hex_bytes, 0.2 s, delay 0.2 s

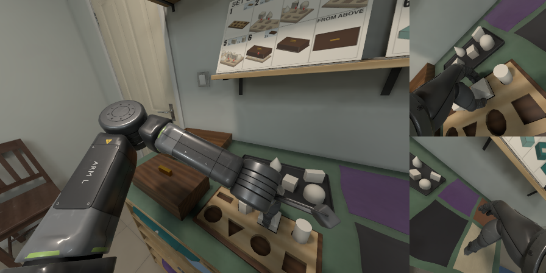R 464 144 22, 0 100 0, 56 0 83, 96, tips 15 -12 123, 21 106 124, 4 106 125, -13 107 122, -28 104 102. L 148 383 255, 1 100 0, -62 1 -78, 45, tips 15 -16 124, 24 -76 125, 6 -76 125, -10 -42 56, -22 -41 51. Base. Head 34 17. Camera 428, -4 43 90, 100 10 0

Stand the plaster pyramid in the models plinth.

8008008008008008000008008008008008008008008008008008008008008008008007FA828800800800AFE800800800800800800800800800800800800800800800800800800800800
